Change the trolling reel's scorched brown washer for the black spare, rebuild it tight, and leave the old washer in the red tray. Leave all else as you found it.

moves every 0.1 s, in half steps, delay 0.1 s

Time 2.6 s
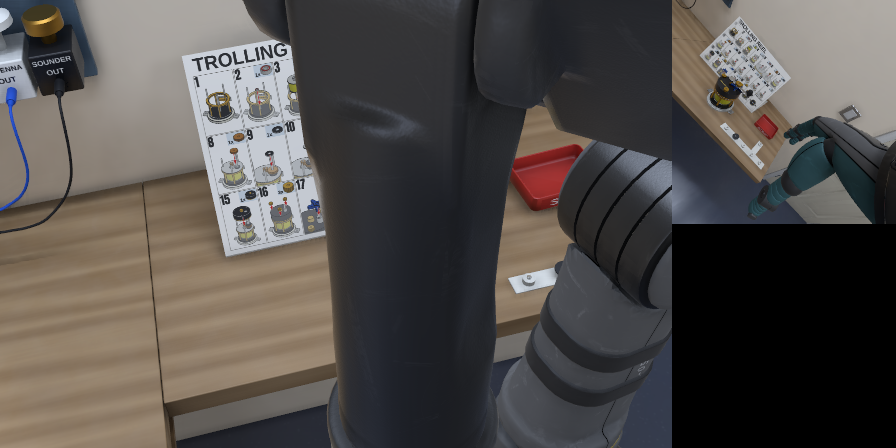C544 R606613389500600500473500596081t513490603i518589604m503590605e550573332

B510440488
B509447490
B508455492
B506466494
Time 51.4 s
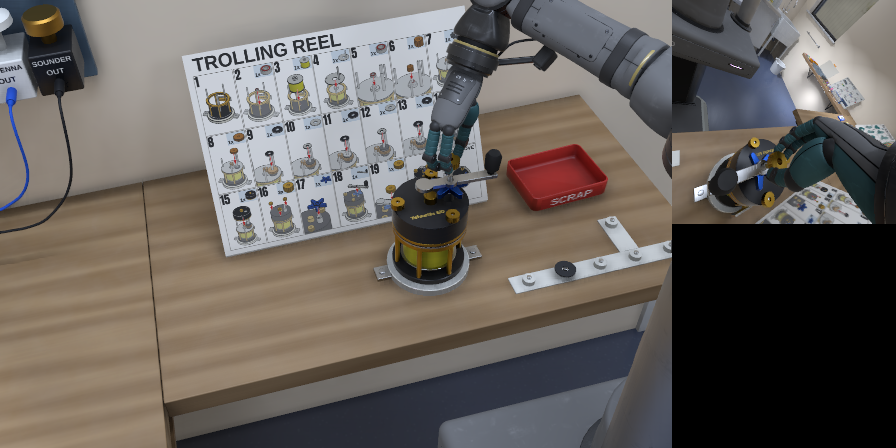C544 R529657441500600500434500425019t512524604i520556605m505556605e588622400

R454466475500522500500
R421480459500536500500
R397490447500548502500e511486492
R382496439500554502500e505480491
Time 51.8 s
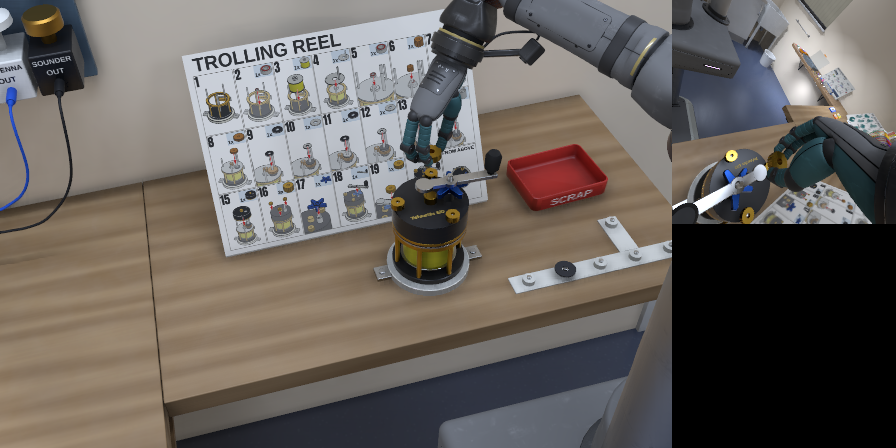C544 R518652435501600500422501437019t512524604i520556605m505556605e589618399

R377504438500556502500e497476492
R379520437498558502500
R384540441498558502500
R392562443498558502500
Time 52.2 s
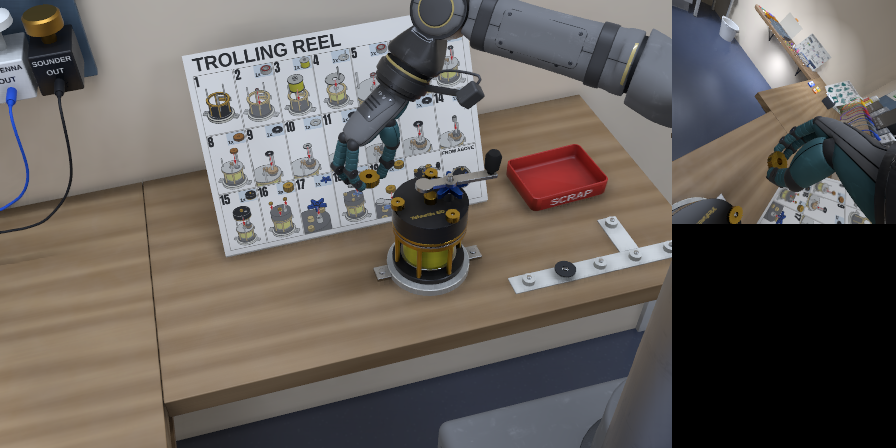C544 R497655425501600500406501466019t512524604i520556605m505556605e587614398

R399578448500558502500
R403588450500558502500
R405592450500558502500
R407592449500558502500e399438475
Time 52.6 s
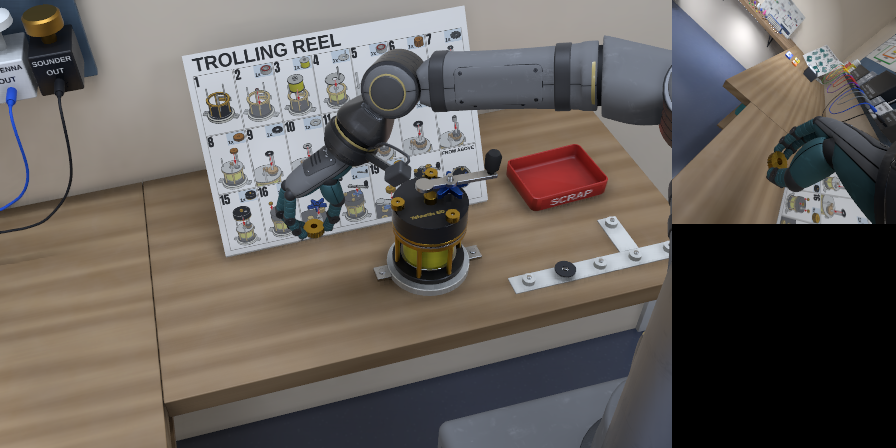C544 R482667418501600499400501495019t512524604i520556605m505556605e582608397

R408592451502556502500e370434459
R408590451502556502500e345434436
R410588453503554504500e328446417
R413582457503554504500e326470405
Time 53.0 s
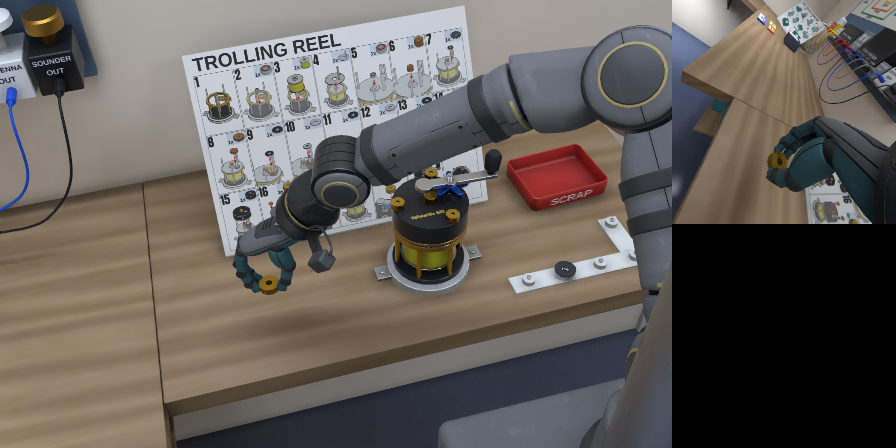C544 R465685408502600499405502531019t512524604i520555605m505556605e554596388

R419578460503550504500e340498405
R439574471503538504500e376518428
R463570483e415530458
R485556496
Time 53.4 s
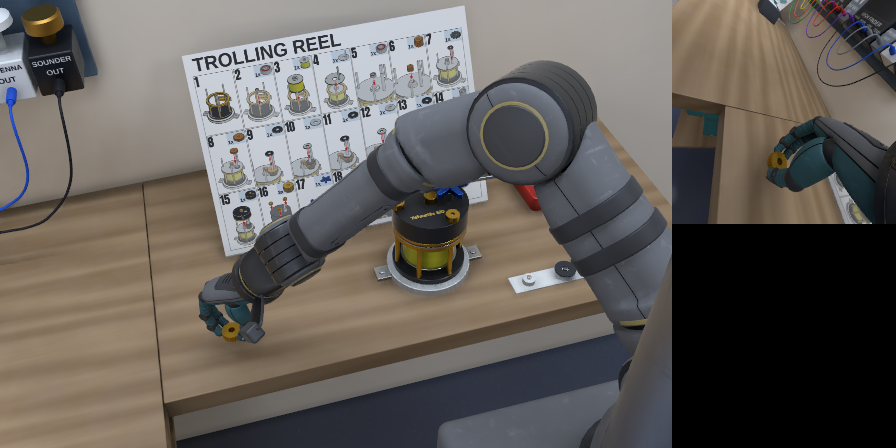C544 R454697403500600499414501552019t512524604i520555605m505556605e535596378

R494542501
hold
R500510500
hold
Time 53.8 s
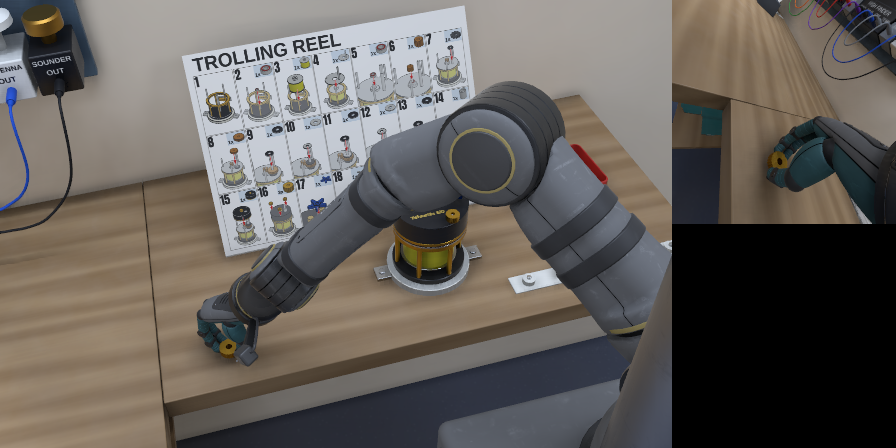C544 R453704403500600500415500553019t512524604i520555605m505556605e529601377

hold
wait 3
Rt500507498i500496499m500497499
Rt500501500i500499500m500499500
Rt500499500i500501500m500501500
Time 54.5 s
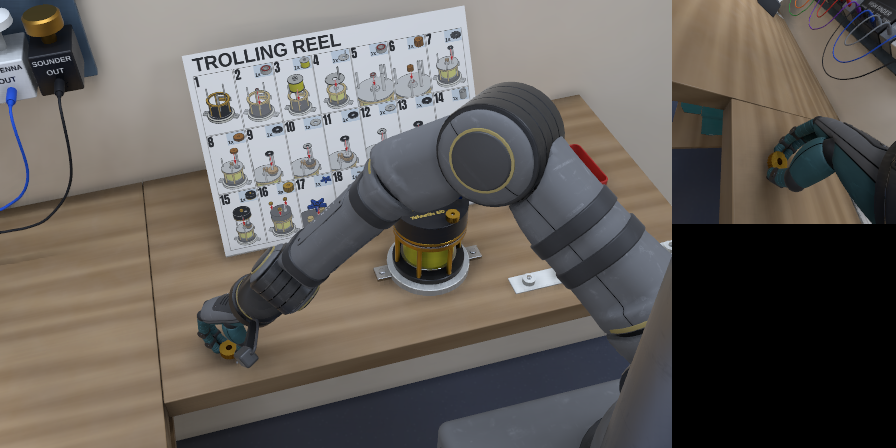C544 R453704403500600500415500553020t512524604i520555605m505556605e529601377

Rt500499500i500502500m500502500
Rt500498500i500503500m500502500
Rt500498500i500503500m500503500
Rt501493500i500506500m500506500
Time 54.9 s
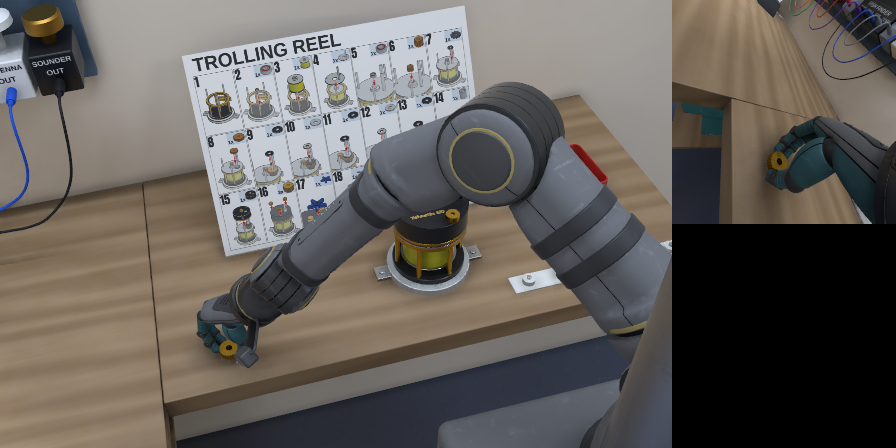C544 R453704403500600500415500553025t511521604i520558605m505559605e529601377

Rm500505500
Ri500504500
hold
hold
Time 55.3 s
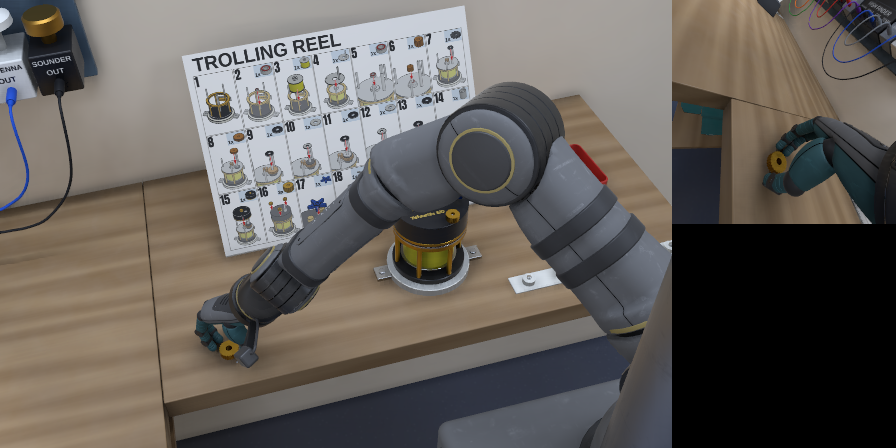C544 R453704403500600500415500553036t512515604i520564605m505564605e529601377

hold
R502490502
R502474502
R515452508500508500500
R537432519500524500500
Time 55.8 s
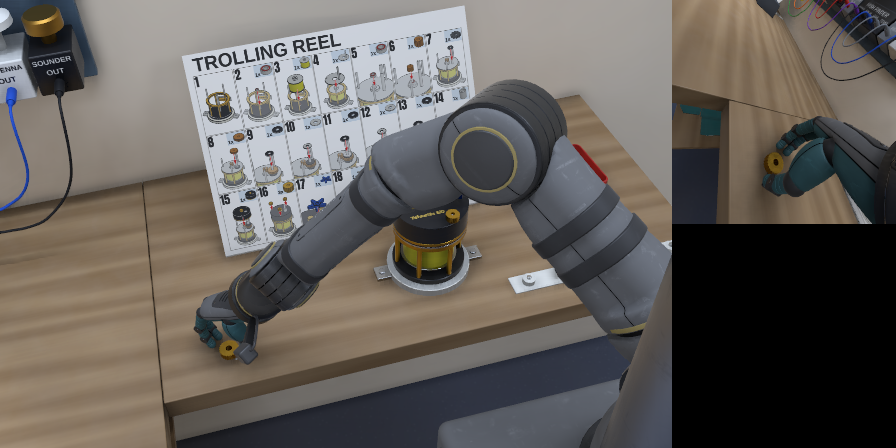C544 R453701403499600500416500554036t512515604i520564605m505564605e530599375

R561418531500542500500
R579410539500556500500
R587406541500562498500
R591404543500564498500
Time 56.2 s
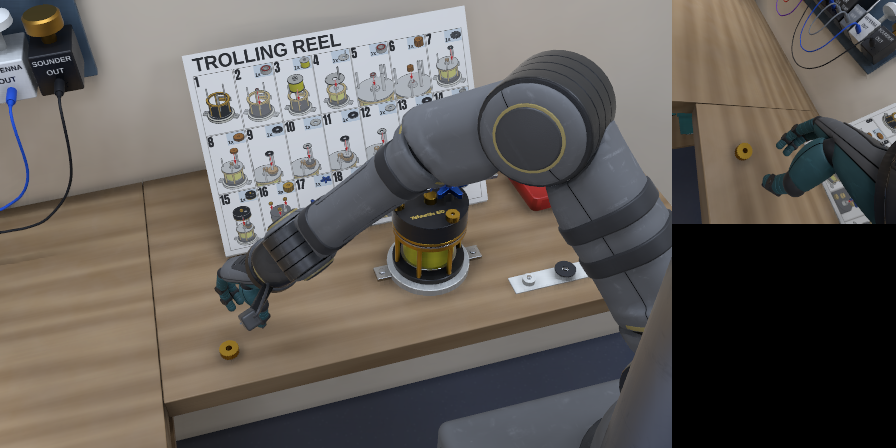C544 R464687409499600500434499575037t512515604i520564605m505564605e539588370

R592404545500564498500
R592404545500564498500
R591404543500562498500
R594404545498564498500
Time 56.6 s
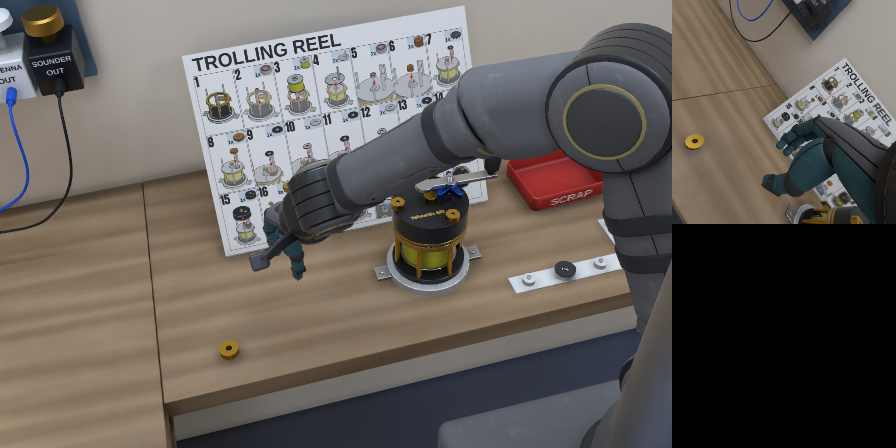C544 R479670416499600501465499594037t512515604i520564605m505564605e549580362

R594406545500564500500
R594408549500566500500
R601420550500566498500
R610442556498566498500
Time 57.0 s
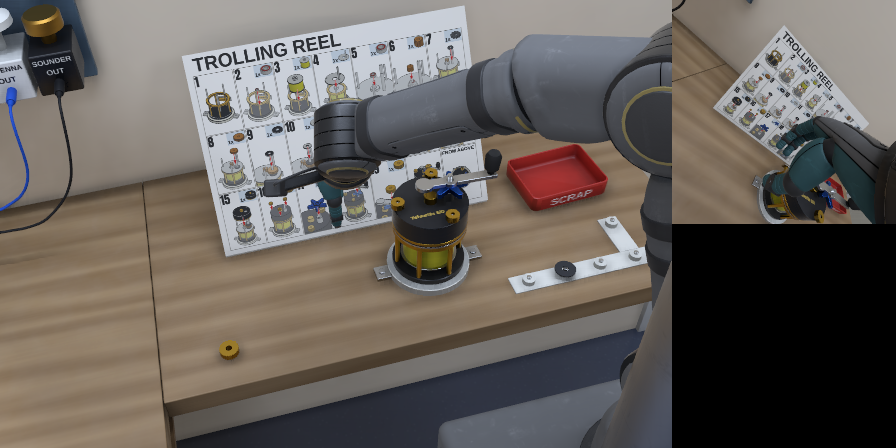C544 R495655423499600501502499600037t512515604i520564605m505564605e556576355

R618466559498566498500
R623484562500566498500
R625494562500564498500
R625498564500564498500
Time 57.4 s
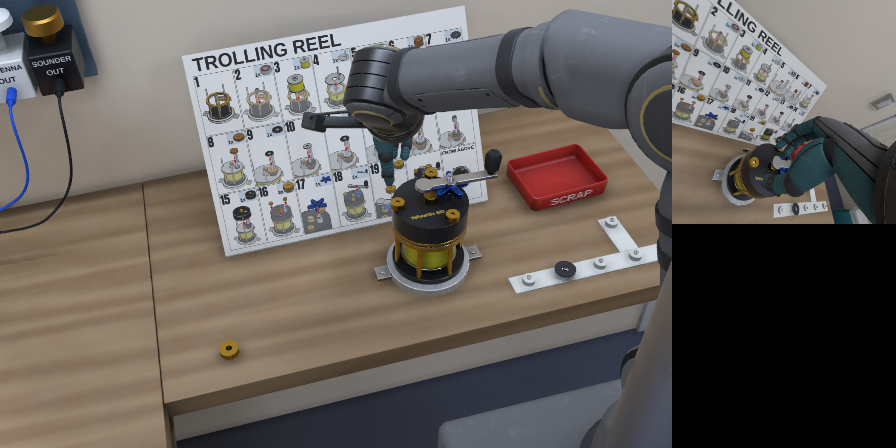C544 R515651433500600500539500592037t512515604i520564605m505564605e558575355

R625500564500564500500
R625500562500562500500
R611502554502556500500
R587506541502546498500
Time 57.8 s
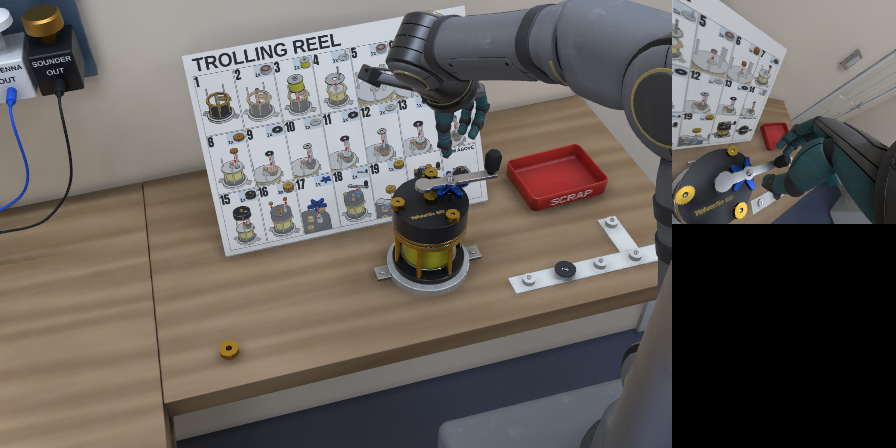C544 R535651443499600500569501572037t512515604i520564605m505564605e559576360

R555508526500532498500
R526506514
hold
hold
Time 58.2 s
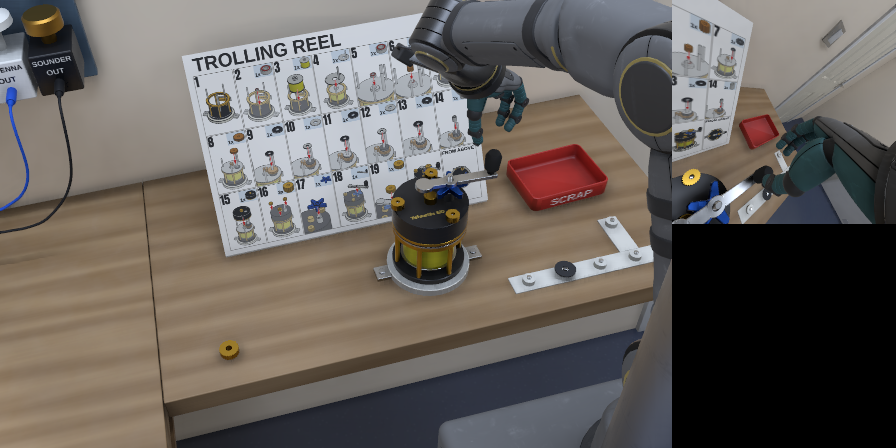C544 R542652447500600500579500562037t512515604i520564605m505564605e559578364

hold
hold
hold
hold
R500500502
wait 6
R502502500500506500500
R502502498500512500500
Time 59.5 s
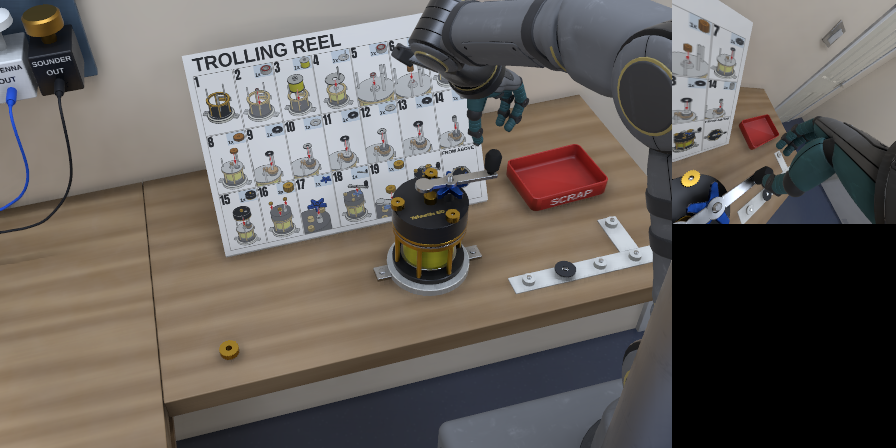C544 R542652447500600500579500562037t512515604i520564605m505564605e558578364

R503504495500522500500
R503506493500532500500
R505508493500538500500
R505510493500540500500
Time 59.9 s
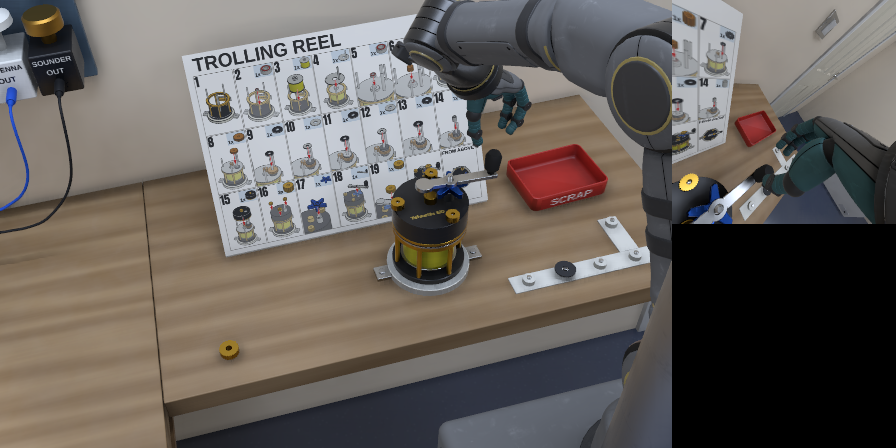C544 R542653446500600500586500551037t512515604i520564605m505564605e557579366

R505510493500536500500
R503514495500530500500
R503526495500518500500
R502538500
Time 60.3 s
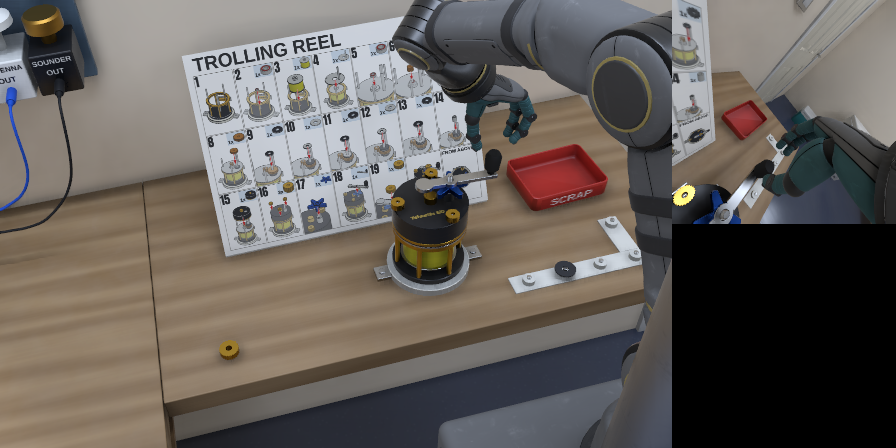C544 R543655445500600500594500534037t512515604i520564605m505564605e555581369

R502544500
R502538500
R502526500500500500500
hold
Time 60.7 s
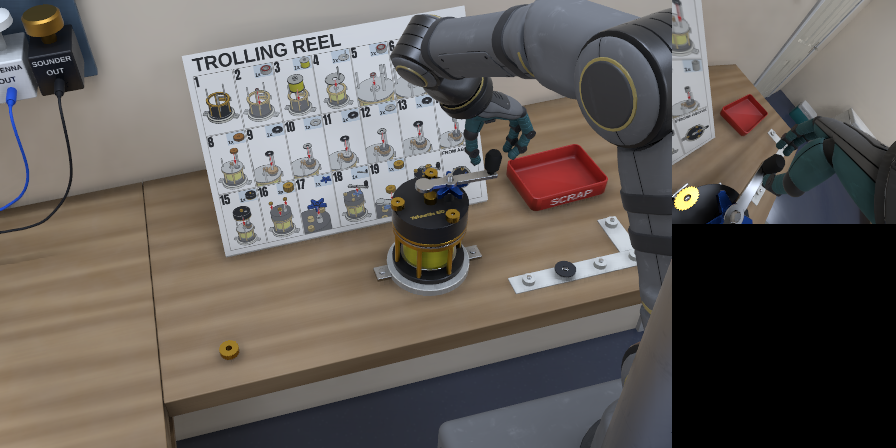C544 R543662444500600500595500530037t512515604i520564605m505564605e554583372

hold
Rt500503500i500497500m500498500
Rt500508500i500492500m500492500
Rt500512500i500488500m500488500
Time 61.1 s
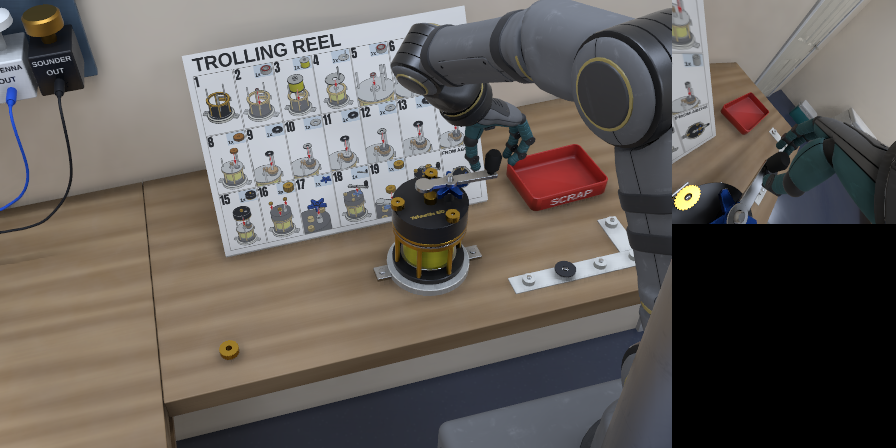C544 R543663444500600500595500530034t512516604i520562605m505563605e554583372

Rt500511500i500489500m500488500
Rt501503499i500498499m500499499
Rt501508498i499497499m500498499
Rt502514495i499495497m500496497
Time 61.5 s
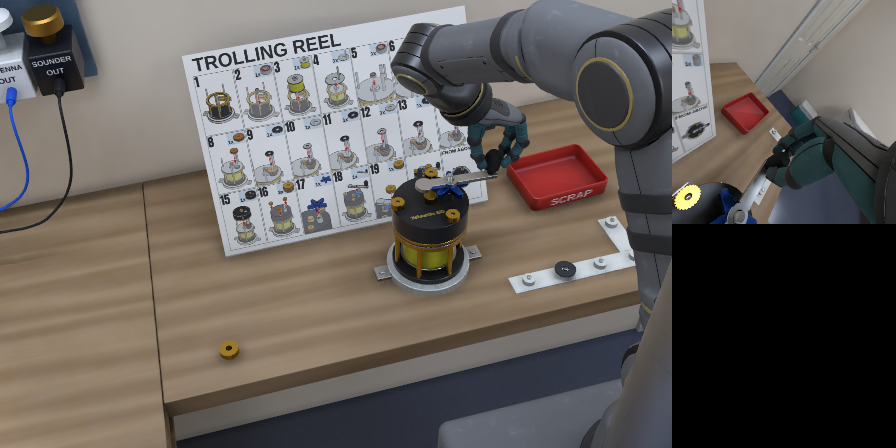C544 R543663444500600500595500530017t513524604i520554605m505554605e554583372

Ri499494498
Rt501514496i499493498m500494498
hold
hold
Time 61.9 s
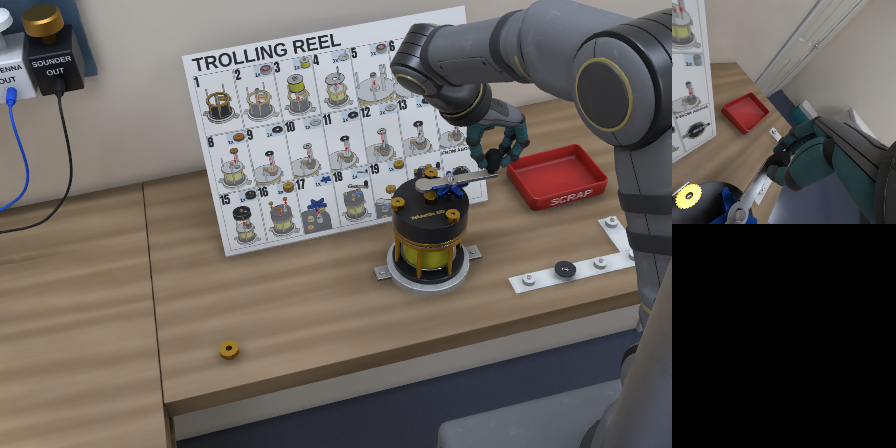C544 R543663444500600500595500530015t513526604i520553605m505553604e554583372

Ri499493498
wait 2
R502486502
R502474502
R502462502
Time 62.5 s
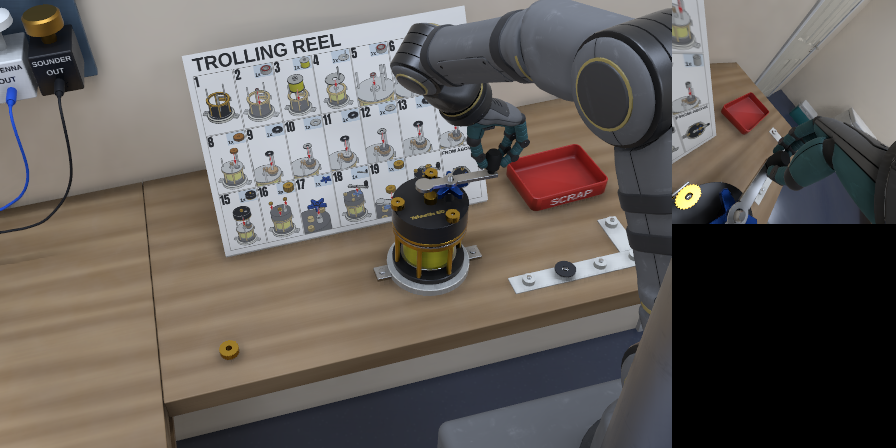C544 R543662444500600500595500530015t513526604i520552605m505552604e554582371

R502458500
R498456500
R488458502
R460468504
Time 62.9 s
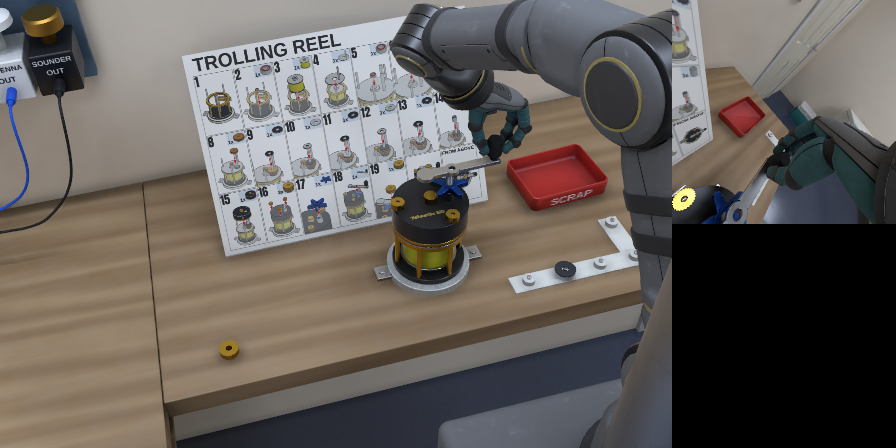C544 R543655444500600500595500530014t513526604i520552605m505552604e555581369

R428480505
R398492507
R380498508
R370500509
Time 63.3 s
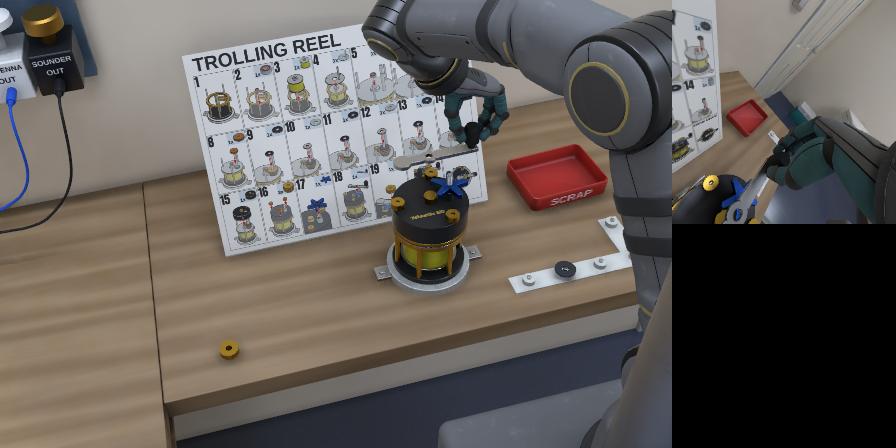C544 R530652445500600500595500530014t513526604i520552605m505552604e548586374

R366500510
R366500510
R368504510
R382526508500502502500
